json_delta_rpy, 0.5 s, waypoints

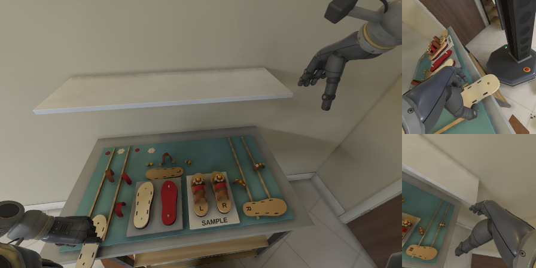R 484 -255 480, 0 0 -100, 100 0 0, 96, tips 15 -12 123, 21 106 124, 4 106 125, -13 107 122, -28 104 102. L 230 394 44, 0 0 -100, -14 99 0, 42, tips 15 -8 118, 15 -86 119, 6 -44 74, -10 -40 66, -21 -39 59. Base. Camera 116 5 668, 73 4 -68, 5 -100 0

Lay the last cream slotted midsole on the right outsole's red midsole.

{"right": {"position": {"x": -0.3, "y": -0.1, "z": 0.2}}, "left": {"position": {"x": 0.6, "y": -2.3, "z": -21.0}, "rotation": {"roll": -0.1, "pitch": 0.6, "yaw": 0.5}, "grip": 0.43, "thumb": {"thumb_x": 0.5, "thumb_y": -0.4, "thumb_z": 0.0}, "index": {"index_x": -0.1, "index_y": -0.1, "index_z": 0.1}, "middle": {"middle_x": 0.0, "middle_y": -0.3, "middle_z": 0.3}, "ring": {"ring_x": -0.1, "ring_y": 0.0, "ring_z": 0.1}, "little": {"little_x": -0.1, "little_y": -0.5, "little_z": -0.1}}}
